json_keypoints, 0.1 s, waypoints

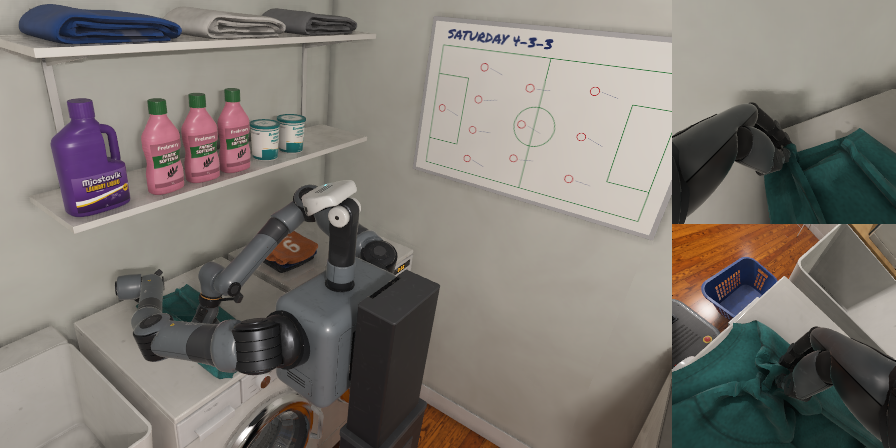R 451 74 42, 1 -35 -94, -4 94 -35, 0, tips 17 43 121, 24 58 124, 6 57 124, -13 53 121. L 806 82 40, 8 -47 -88, -99 4 -12, 0, tips 15 -47 120, 24 -58 126, 6 -54 124, -13 -54 121. Base. Camera -490 715 1013, 55 -70 -45, -77 -64 6
{"right": {"points": [449.4, 115.6, 154.7, 451.3, 64.4, 45.7, 450.4, 83.1, 38.7], "thumb": [16.8, 42.7, 121.4], "index": [24.5, 57.9, 124.3], "middle": [5.6, 57.4, 124.2], "ring": [-13.1, 52.7, 121.2]}, "left": {"points": [795.8, 138.6, 145.9, 795.7, 82.6, 39.3, 815.6, 81.7, 41.6], "thumb": [15.2, -46.8, 120.4], "index": [24.4, -57.7, 125.5], "middle": [5.6, -54.4, 124.2], "ring": [-13.2, -54.0, 121.2]}, "base": [0.0, 0.0, 0.000]}

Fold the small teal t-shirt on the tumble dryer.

{"right": {"points": [449.5, 115.4, 154.1, 451.4, 64.2, 45.1, 450.5, 82.9, 38.1], "thumb": [17.8, 47.7, 120.4], "index": [23.5, 51.9, 122.3], "middle": [5.6, 53.4, 123.0], "ring": [-13.2, 52.5, 121.2]}, "left": {"points": [796.1, 138.5, 145.9, 792.9, 82.6, 38.9, 818.6, 81.6, 41.8], "thumb": [17.2, -32.8, 124.4], "index": [24.4, -56.5, 124.3], "middle": [5.6, -56.2, 124.8], "ring": [-13.8, -57.1, 121.3]}, "base": [0.1, 0.0, 0.000]}
